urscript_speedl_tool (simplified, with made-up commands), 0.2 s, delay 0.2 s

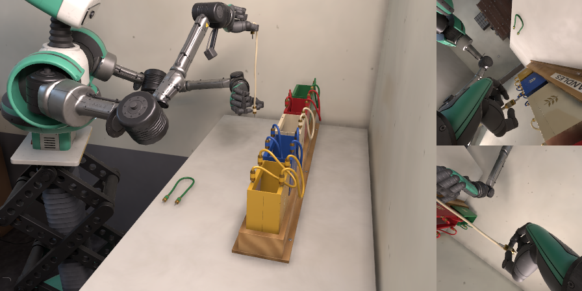R 110 199 1242, 92 18 35, -38 14 91, 0, tips 18 36 106, 19 56 108, 7 45 63, -10 43 56, -22 42 51. L 119 447 1234, 66 3 -75, 75 -4 66, 10, tips 18 -29 107, 18 -65 107, 7 -43 74, -10 -40 66, -22 -39 59. Base. Camera 641, 0 42 91, 100 1 0

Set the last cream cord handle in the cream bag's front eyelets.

right: speedl(in_tool([0.000, 0.000, 0.000, 0.00, 0.00, 0.00]), a=5)
right: rq_move(255)
right: set_thumb([0.000, 0.000, 0.000])
right: set_index([0.000, 0.000, 0.000])
right: set_middle([0.000, 0.000, 0.000])
right: set_ring([0.000, 0.000, 0.000])
right: set_little([0.000, 0.000, 0.000])
left: speedl(in_tool([0.000, 0.000, 0.000, 0.00, 0.00, 0.00]), a=5)
left: rq_move(246)
left: set_thumb([-0.005, -0.025, 0.000])
left: set_index([0.000, 0.020, 0.005])
left: set_middle([0.000, 0.000, 0.000])
left: set_ring([0.000, 0.000, 0.000])
left: set_little([0.000, 0.000, 0.000])
set_base([0.000, 0.000, 0.00])
